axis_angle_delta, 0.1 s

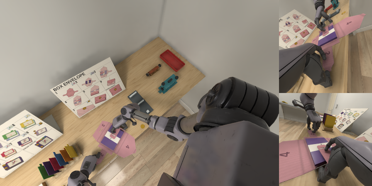R 363 -61 813, -15 37 -91, 71 69 16, 37, tips 16 11 115, 24 81 116, 5 43 74, -11 40 66, -27 38 59. L 392 179 798, 1 -4 -100, -30 95 -4, 21, tips 15 -20 108, 23 -68 108, 5 -43 72, -11 -40 64, -27 -38 58. Base. Camera 188 -50 1768, 18 -33 -93, -87 -49 0

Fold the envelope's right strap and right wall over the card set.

right position: -0.2 -0.1 -0.3; rotation: -0.77 0.64 -0.05 0.6; gripper: 3.8; thumb: 0.0 0.0 0.0; index: 0.0 0.2 0.1; middle: 0.0 0.0 -0.1; ring: 0.0 0.0 0.0; little: 0.0 0.0 0.0
left position: -0.1 -0.4 0.0; rotation: 0.97 0.26 0.00 2.1; gripper: 2.5; thumb: 0.0 0.1 0.0; index: 0.0 -0.7 0.2; middle: 0.0 0.0 0.2; ring: 0.0 0.0 0.2; little: 0.0 0.0 0.2
base: 0.0 0.0 0.0
